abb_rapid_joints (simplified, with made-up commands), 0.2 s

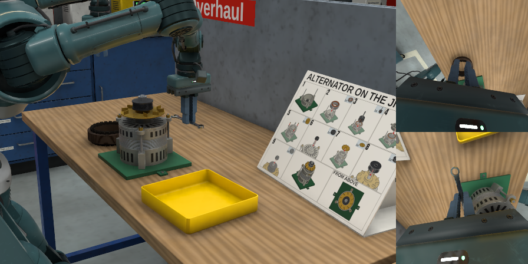R joints 109 20 -119 90 -70 69 -37, 484 -78 144, 0 0 -100, -99 -14 0, 9. L joints 121 76 -106 108 -78 101 -84, 390 387 256, -1 0 -100, 90 -43 -1, 14. Torso joints 406. Base. Camera -105 -1289 547, 43 85 -31, 89 -45 1
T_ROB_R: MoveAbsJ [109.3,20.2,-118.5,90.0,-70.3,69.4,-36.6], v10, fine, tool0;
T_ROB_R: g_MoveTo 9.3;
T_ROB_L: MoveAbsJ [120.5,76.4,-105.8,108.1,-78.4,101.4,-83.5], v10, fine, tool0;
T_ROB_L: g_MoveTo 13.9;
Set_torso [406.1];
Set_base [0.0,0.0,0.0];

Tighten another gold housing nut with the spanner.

T_ROB_R: MoveAbsJ [109.6,24.5,-118.1,92.7,-71.7,70.5,-47.6], v150, fine, tool0;
T_ROB_R: g_MoveTo 0.0;
Set_base [-0.1,0.0,0.0];
